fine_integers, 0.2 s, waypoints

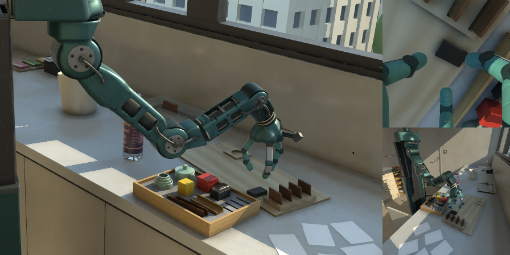R 638 50 960, -1 0 -100, -96 -29 1, 56, tips 0 -36 153, 31 18 153, -31 18 152. Base. Camera -145 -1353 1663, 34 87 -35, 94 -34 7
63803,5016,95970,25206,-18681,-52,5568,0,-3628,15272,3122,1803,15257,-3124,1804,15239,0,0,0

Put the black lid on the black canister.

63909,5055,95963,25255,-18698,48,5592,0,-3668,15268,3120,1836,15251,-3124,1838,15233,0,0,0
